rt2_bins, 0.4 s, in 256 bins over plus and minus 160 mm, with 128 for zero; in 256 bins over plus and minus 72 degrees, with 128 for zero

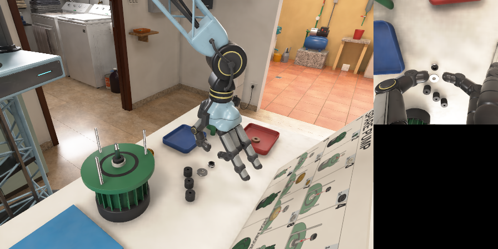R 793 134 50, -1 0 -100, 92 -39 -1, 28, tips 0 -27 158, 30 123 158, 0 25 160, -30 122 160. Base. Camera 896 -412 467, -29 81 -51, 94 35 3

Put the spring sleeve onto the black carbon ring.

0 127 127 115 128 128 128 215 128 129 128 128 127 128 128 127 127 128 127 129 128 128 128
